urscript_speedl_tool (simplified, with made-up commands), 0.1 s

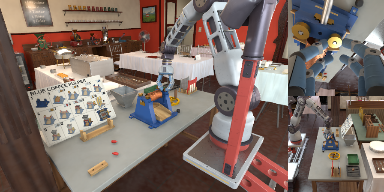R 120 369 1009, -9 96 -25, 92 -1 -38, 24, tips 18 -21 148, 18 19 147, -18 15 146, -18 -14 146. Base. Camera 550, -1 38 92, 100 3 0

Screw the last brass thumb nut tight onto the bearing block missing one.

speedl(in_tool([0.002, 0.017, -0.012, -0.27, 0.02, -1.06]), a=5)
rq_move(205)
set_thumb([0.000, -0.010, 0.000])
set_index([0.000, 0.011, 0.000])
set_middle([0.000, 0.010, 0.007])
set_ring([0.000, 0.000, 0.000])
set_base([0.000, 0.000, 0.00])
